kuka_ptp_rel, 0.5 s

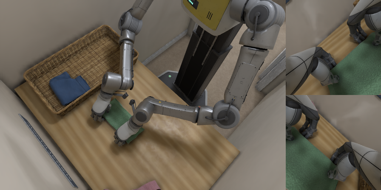R joints 36 9 -53 70 11 -59 45, 668 10 18, -6 -2 -100, 96 27 -6, 31, tips 15 26 134, 24 74 135, 6 74 135, -12 75 131. L joints 32 32 -60 87 14 -60 65, 647 166 18, -6 0 -100, -100 1 6, 31, tips 15 -27 134, 25 -75 135, 7 -73 136, -11 -74 131. Torso joints 873. Base. Camera 809 440 1089, -31 -34 -89, -80 60 6

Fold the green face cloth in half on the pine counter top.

R: PTP_REL {A1 -0.97, A2 0.44, A3 -0.02, A4 1.73, A5 -0.63, A6 -0.77, A7 0.23}
R: GRIP(17.8)
R: SET_thumb({thumb_x 0.2, thumb_y 4.0, thumb_z 0.2})
R: SET_index({index_x 0.0, index_y -7.4, index_z 0.1})
R: SET_middle({middle_x 0.0, middle_y -9.2, middle_z 0.1})
R: SET_ring({ring_x 0.1, ring_y -7.5, ring_z 0.0})
L: PTP_REL {A1 -0.76, A2 0.33, A3 0.04, A4 1.31, A5 -0.65, A6 -0.59, A7 0.37}
L: GRIP(15.8)
L: SET_thumb({thumb_x 1.1, thumb_y -5.1, thumb_z 0.0})
L: SET_index({index_x 0.0, index_y 7.4, index_z 0.1})
L: SET_middle({middle_x 0.0, middle_y 9.3, middle_z -0.4})
L: SET_ring({ring_x 0.0, ring_y 8.3, ring_z 0.0})
